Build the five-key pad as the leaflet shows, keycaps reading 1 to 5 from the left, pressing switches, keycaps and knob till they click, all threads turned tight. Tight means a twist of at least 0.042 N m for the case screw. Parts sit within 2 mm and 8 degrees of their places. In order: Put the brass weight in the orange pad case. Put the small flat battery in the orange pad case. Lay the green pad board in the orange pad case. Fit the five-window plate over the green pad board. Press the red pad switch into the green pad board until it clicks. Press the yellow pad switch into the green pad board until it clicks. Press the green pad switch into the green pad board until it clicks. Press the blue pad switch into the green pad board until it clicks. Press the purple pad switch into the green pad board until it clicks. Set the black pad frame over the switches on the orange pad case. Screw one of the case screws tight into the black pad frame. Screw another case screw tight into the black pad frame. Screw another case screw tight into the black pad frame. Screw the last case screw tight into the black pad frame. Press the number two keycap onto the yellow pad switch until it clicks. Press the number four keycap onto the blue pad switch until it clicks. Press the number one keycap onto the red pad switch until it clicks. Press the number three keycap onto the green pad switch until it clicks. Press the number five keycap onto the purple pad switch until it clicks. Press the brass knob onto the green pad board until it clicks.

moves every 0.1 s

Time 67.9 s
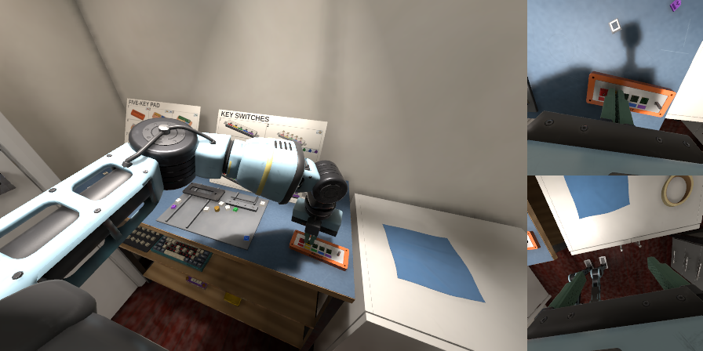C536 R614570269500600501595500467110e634517195 L534612324501600501591500458003e460538317

L500517499
L500518499
L500517499e501504500
L500512499
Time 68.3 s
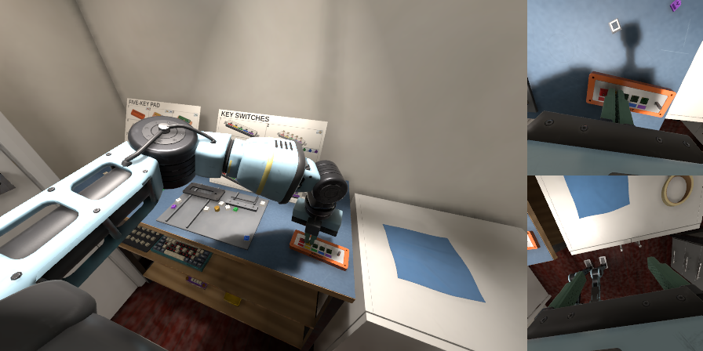C536 R614570269500600501595500467110e634517195 L534612324501600501591500458003e460537317

L500507499
L500504499
L500502499
L500501499
hold
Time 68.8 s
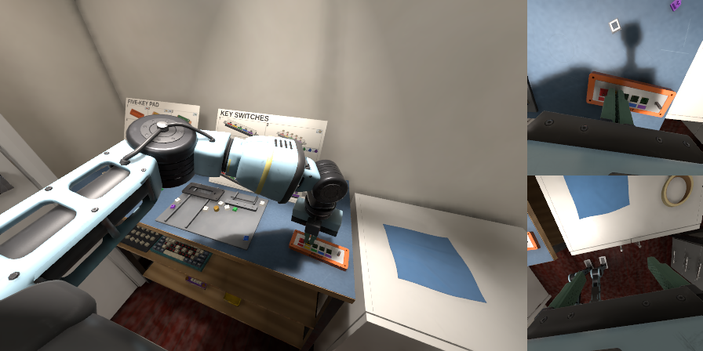C536 R614569269500600501595500467110e633517194 L533612323500600501591500457003e460536317

hold
R500500500 L500501500499500500510
L500501500499500500506
hold
hold
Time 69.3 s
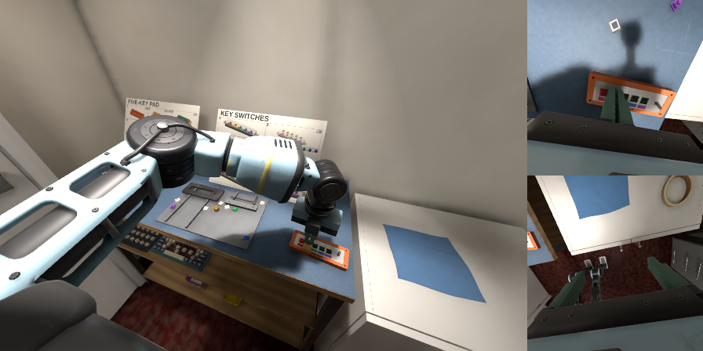C536 R614569269500600501595500467110e633517194 L533612323500600500591500458003e459537317

hold
hold
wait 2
L500500499
L500498500
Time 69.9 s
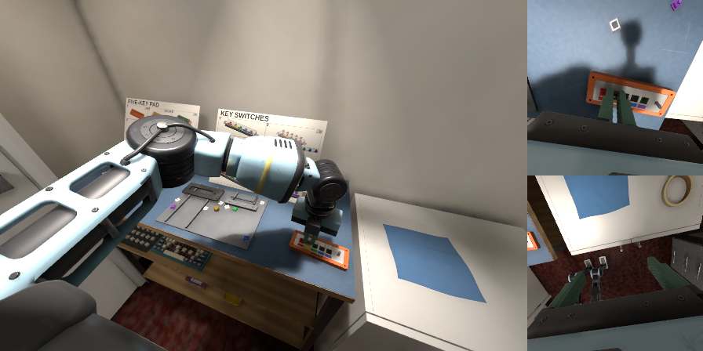C536 R614569269500600501595500467110e633517194 L533611323500600500591500457008e459537317

L494493503
L485487509
L474488516500499500500
L463494521e465493505
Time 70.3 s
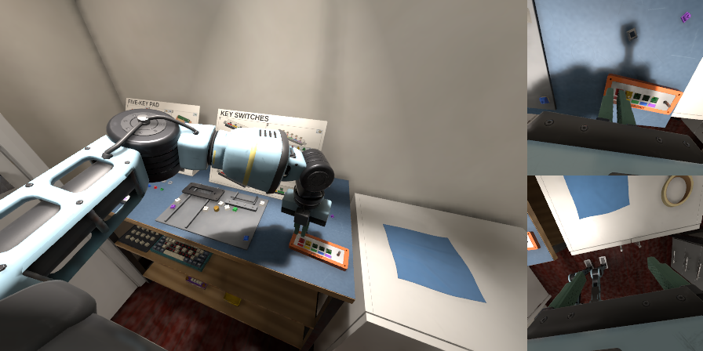C536 R614569269500600501595500467110e633517194 L525607328500600500591500458008e453534318

L457499524500499500500e460494504
L456499525500498500500
L456500526
L456501525500499500500
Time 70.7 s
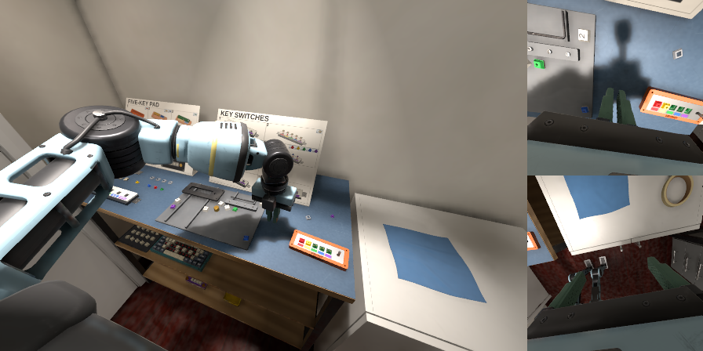C536 R614569269500600501595500467110e633517194 L505607339501600500592499460008e435533319

L456500525500499500500e464499497
L457500525500498500500
L458500525
L457501525
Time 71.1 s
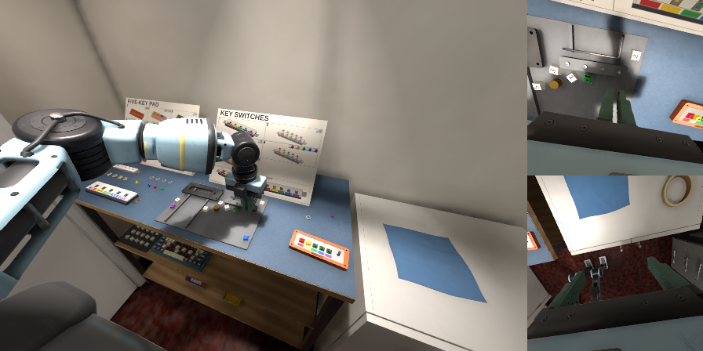C536 R614569269500600501595500467110e633517194 L486606350501600500592499462008e420534318

L464504521500499500500e479501495
L475508514e488501497
L487507508e494504499
L495505503
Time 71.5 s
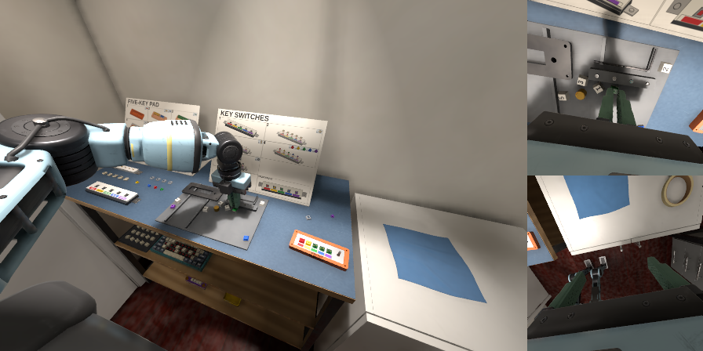C536 R614569269500600501595500467110e633517194 L476609356501600500593499463008e413535316

hold
hold
hold
L500501499
L499502499500499501500
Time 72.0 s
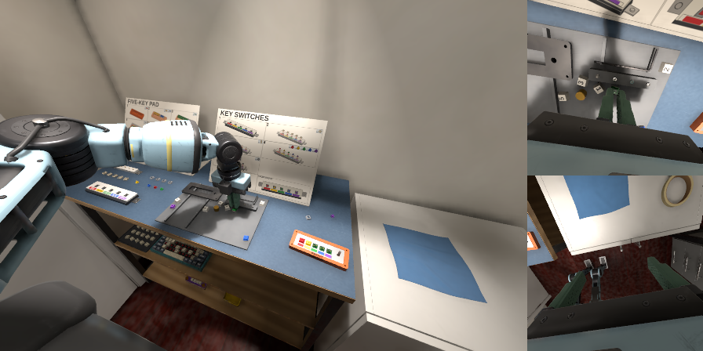C536 R614569269500600501595500467110e633517194 L476610356501600500593499463008e413536316

L499504500
L500506500500500500500
L500507500
L500505500
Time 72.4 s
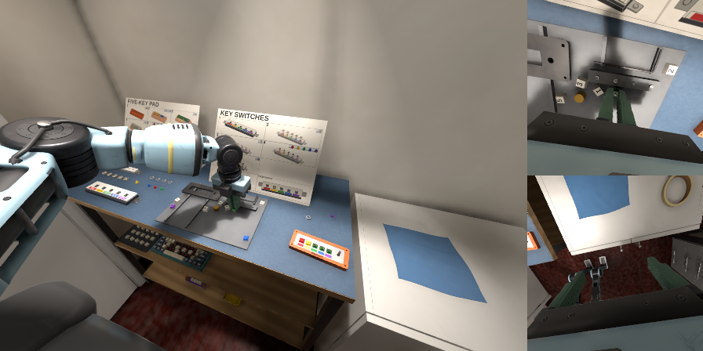C536 R614569269500600501595500467110e633517194 L476612356501600500593499463008e413537317

L500503500
hold
hold
L500501500500500500497
hold
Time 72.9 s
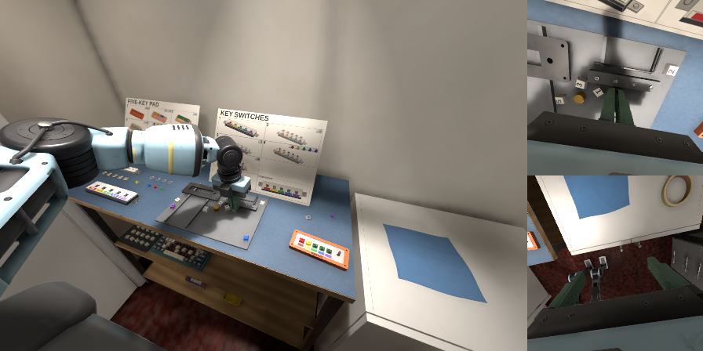C536 R614569269500600501595500467110e633517194 L476612356501600501593499463003e413537317

hold
hold
L500496500500500500497
L500488500
L507482497
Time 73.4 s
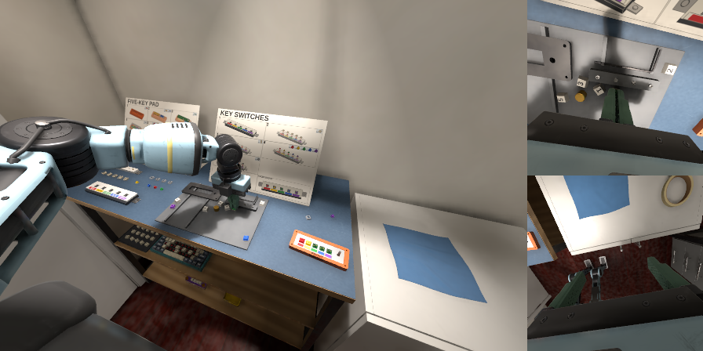C536 R614569269500600501595500467110e633517194 L476610356501600501593499463003e413536316

L517482490500501500505
L530487483
L540493477500501500500e526491505
L545498473e533494506
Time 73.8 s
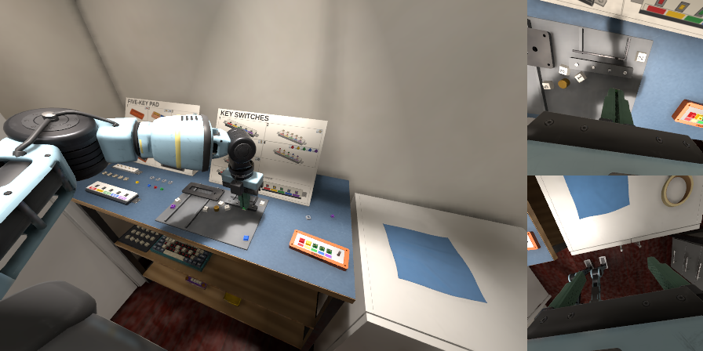C536 R614569269500600501595500467110e633517194 L488605349501600500593499462003e420533318

L547500473500501500500e535497505
L546502473500502500500e537499504
L548499473500502499500e539498502
L546500473e539499500
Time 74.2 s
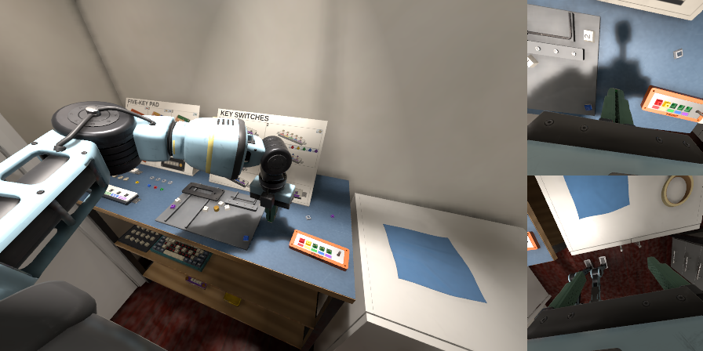C536 R614569269500600501595500467110e633517194 L509605337501600500592500460003e436532319

L547499474500501500500
L546501473500502500500
L547502473
L539505477500501499500e537504493
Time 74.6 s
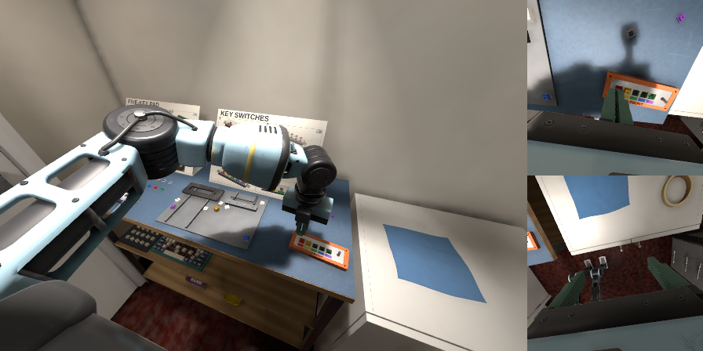C536 R614569269500600501595500467110e633517194 L530605325500600500591500458003e455533317

L526510485e526504494
L514510492
hold
hold
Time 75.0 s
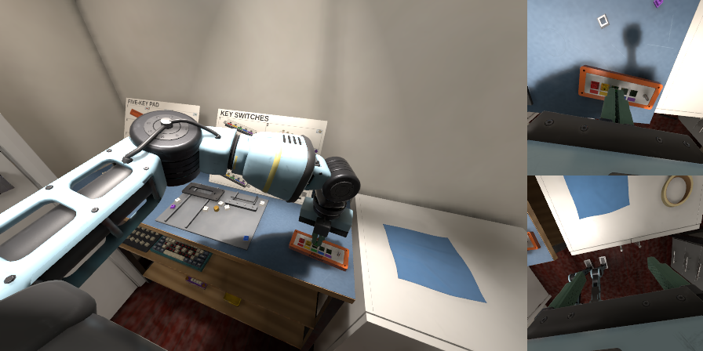C536 R614569269500600501595500467110e633517194 L537608320501600500591499458003e463535315

L500500500
hold
L500502500
L500506500
